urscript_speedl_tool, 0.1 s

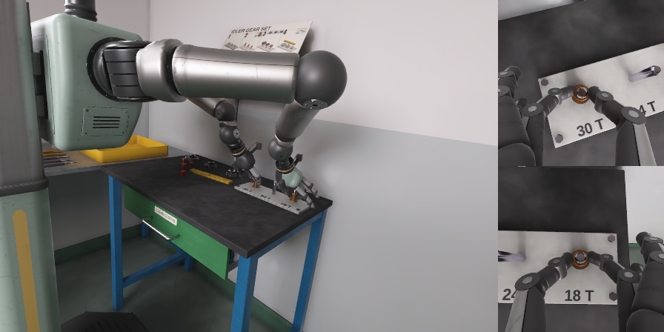R 203 325 886, 39 80 46, 82 -7 -57, 15, tips 0 -18 145, 23 77 145, 0 14 147, -23 77 145. L 64 321 1003, 52 80 31, 49 2 -87, 15, tips 0 18 145, 23 -82 143, 0 -15 147, -23 -81 143. Base. Camera 1153, 3 25 97, 99 -11 0

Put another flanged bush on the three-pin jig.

speedl(in_tool([-0.008, -0.001, 0.010, 0.00, 0.00, 0.00]), a=5) # right
rq_move(255) # right
set_thumb([0.000, 0.000, 0.000]) # right
set_index([0.000, 0.000, 0.000]) # right
set_middle([0.000, 0.000, 0.000]) # right
set_ring([0.000, 0.000, 0.000]) # right
speedl(in_tool([-0.005, 0.000, 0.007, 0.00, 0.00, 0.00]), a=5) # left
rq_move(255) # left
set_thumb([0.000, 0.000, 0.000]) # left
set_index([0.000, 0.000, 0.000]) # left
set_middle([0.000, 0.000, 0.000]) # left
set_ring([0.000, 0.000, 0.000]) # left
set_base([0.000, 0.000, 0.00])
